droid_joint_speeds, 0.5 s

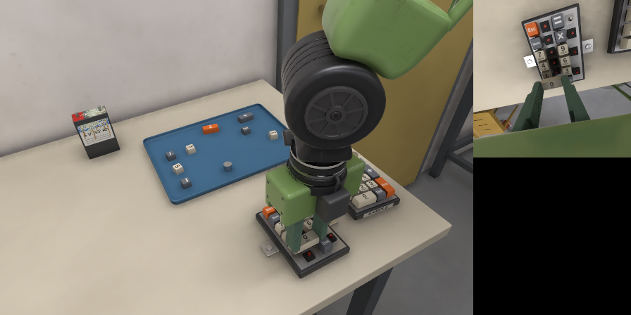R joints -13 27 125 0 28 59, 661 134 47, 1 0 -100, -72 -69 -1, 34. Torso joints 551. Base. Camera 655 434 452, 24 -72 -65, -96 -28 -5

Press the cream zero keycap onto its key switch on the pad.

[-0.02, 0.00, 0.03, 0.00, -0.03, 0.02, 1.00, 0.000, 0.000, 0.000, 0.000]
